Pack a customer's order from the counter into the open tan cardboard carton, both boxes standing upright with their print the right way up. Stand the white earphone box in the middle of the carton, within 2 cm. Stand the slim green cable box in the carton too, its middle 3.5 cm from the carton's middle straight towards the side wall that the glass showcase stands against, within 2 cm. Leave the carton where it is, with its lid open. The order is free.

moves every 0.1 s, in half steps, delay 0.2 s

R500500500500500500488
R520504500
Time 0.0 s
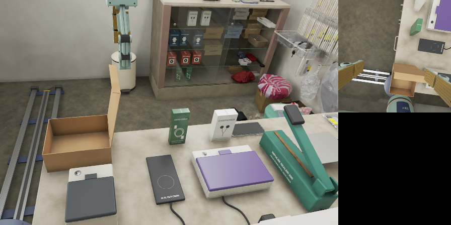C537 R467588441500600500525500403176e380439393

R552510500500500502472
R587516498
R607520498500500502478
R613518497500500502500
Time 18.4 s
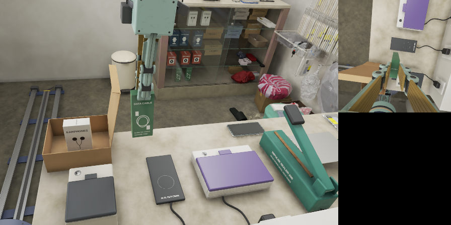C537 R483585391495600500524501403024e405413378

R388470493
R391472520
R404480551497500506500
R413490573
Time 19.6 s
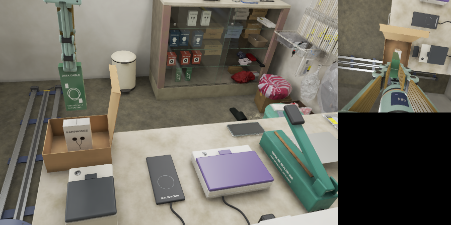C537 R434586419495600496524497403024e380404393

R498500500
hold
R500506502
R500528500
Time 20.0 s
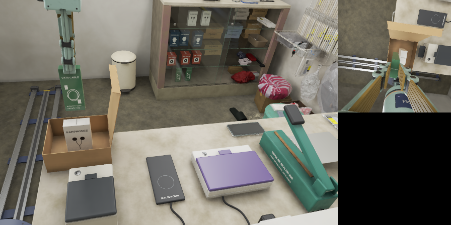C537 R432588422493600498524499403024e381405393

R500556500
R502580498
R500592498
R500596498
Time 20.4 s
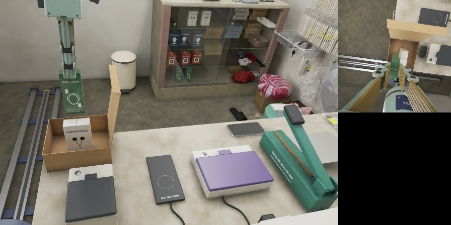C537 R432596422493600498524500403024e391409398

R500596498
R498584498
R500570498
R500550498
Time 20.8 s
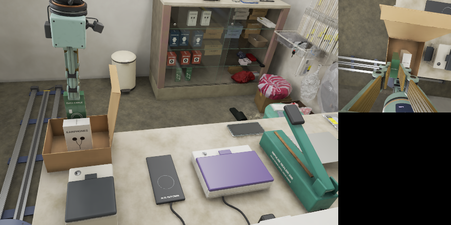C537 R432616421492600498524500403024e410420408

R500534498
hold
R500504500
hold
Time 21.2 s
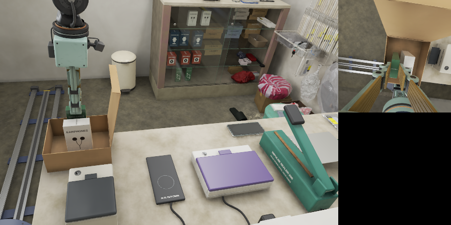C537 R432626421493600498524500403024e417426412

hold
R500500500500500500509
hold
hold
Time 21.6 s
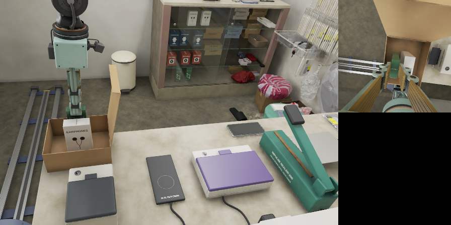C537 R432626421493600498524500403024e417426412

hold
R500496500500500500504
R500478500
R498454500500500500527
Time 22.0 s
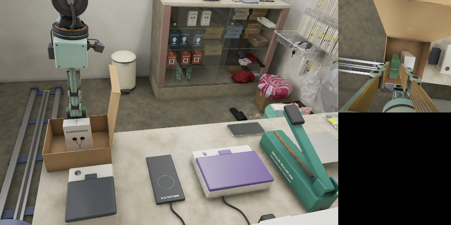C537 R432626421493600498524500403036e417426412

R494430499
R490418497500500500540
R486412496500500500530
R481414494
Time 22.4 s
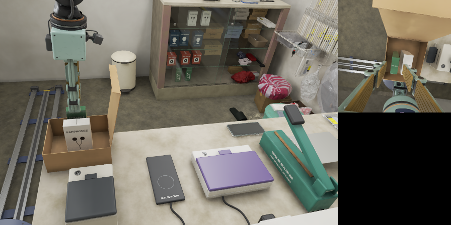C537 R432615421494600498524500403067e404417405

R480424496
R484442496
R492468499
hold
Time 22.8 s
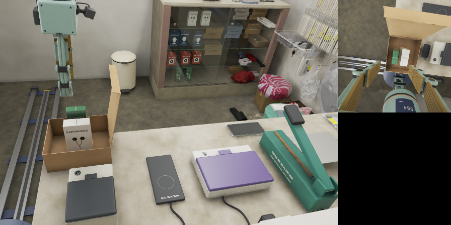C537 R428599420495600499524500403090e386407396

hold
R500500500
hold
R500500500
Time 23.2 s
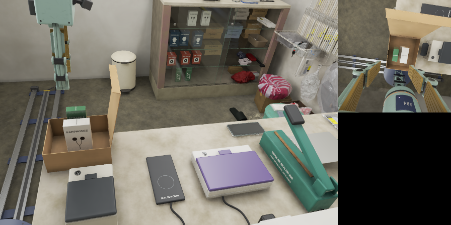C537 R428596420494600498524500403090e385407395

hold
hold
hold
hold
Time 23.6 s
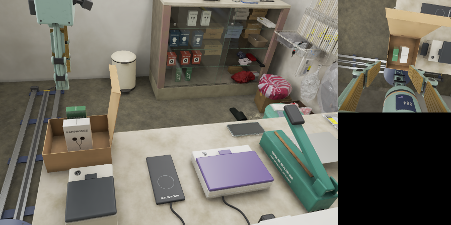C537 R427596420493600498524500403090e385407395

hold
hold
hold
hold
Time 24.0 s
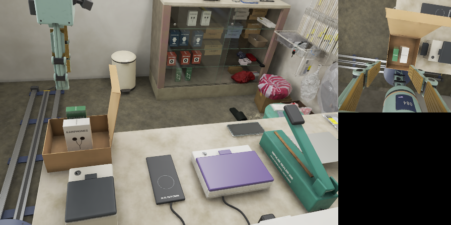C537 R427596420493600498524500403090e385407395

hold
hold
hold
hold
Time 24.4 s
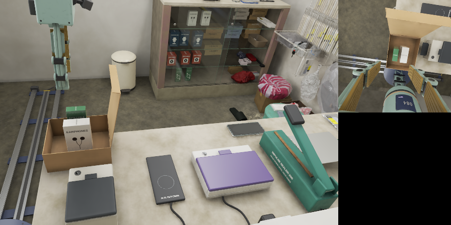C537 R427596420493600498524500403090e385407395

done
